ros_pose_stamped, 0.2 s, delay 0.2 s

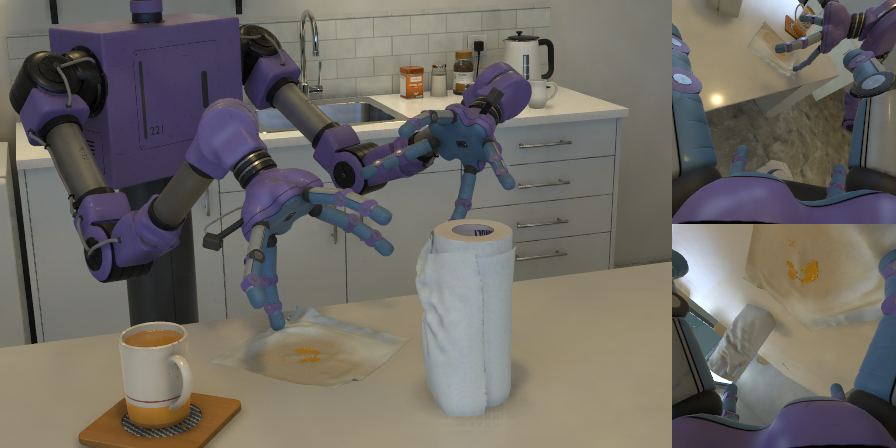R 819 -303 1132, 71 5 -70, -8 100 -1, 195, tips 0 -137 159, 138 0 162, 0 137 162, -137 0 162. L 719 36 1184, 9 -89 -44, -5 -45 89, 195, tips 0 110 179, 145 0 159, 0 -110 179, -146 0 157. Camera 1782 -1286 1633, -67 69 -29, 72 69 -2
right_pose: {position: {x: 0.8188, y: -0.3028, z: 1.1320}, orientation: {x: -0.040, y: 0.922, z: 0.012, w: 0.384}}
right_gripper: {position: 0.1954}
right_thumb: {thumb_x: 0.0000, thumb_y: -0.1372, thumb_z: 0.1586}
right_index: {index_x: 0.1382, index_y: 0.0003, index_z: 0.1616}
right_middle: {middle_x: 0.0000, middle_y: 0.1366, middle_z: 0.1623}
right_ring: {ring_x: -0.1372, ring_y: 0.0001, ring_z: 0.1620}
left_pose: {position: {x: 0.7191, y: 0.0356, z: 1.1843}, orientation: {x: 0.849, y: 0.001, z: 0.053, w: 0.525}}
left_gripper: {position: 0.1954}
left_thumb: {thumb_x: 0.0000, thumb_y: 0.1097, thumb_z: 0.1787}
left_index: {index_x: 0.1446, index_y: 0.0001, index_z: 0.1589}
left_middle: {middle_x: -0.0003, middle_y: -0.1098, middle_z: 0.1789}
left_ring: {ring_x: -0.1460, ring_y: -0.0001, ring_z: 0.1575}

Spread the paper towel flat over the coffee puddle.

right_pose: {position: {x: 0.8173, y: -0.3025, z: 1.1300}, orientation: {x: -0.040, y: 0.923, z: 0.012, w: 0.383}}
right_thumb: {thumb_x: 0.0000, thumb_y: -0.1372, thumb_z: 0.1587}
right_index: {index_x: 0.1386, index_y: 0.0003, index_z: 0.1614}
right_middle: {middle_x: 0.0000, middle_y: 0.1379, middle_z: 0.1613}
right_ring: {ring_x: -0.1379, ring_y: 0.0001, ring_z: 0.1615}
left_pose: {position: {x: 0.7192, y: 0.0356, z: 1.1842}, orientation: {x: 0.849, y: 0.001, z: 0.054, w: 0.525}}
left_gripper: {position: 0.1949}
left_index: {index_x: 0.1462, index_y: 0.0001, index_z: 0.1574}
left_middle: {middle_x: -0.0003, middle_y: -0.1097, middle_z: 0.1790}
left_ring: {ring_x: -0.1456, ring_y: -0.0002, ring_z: 0.1574}
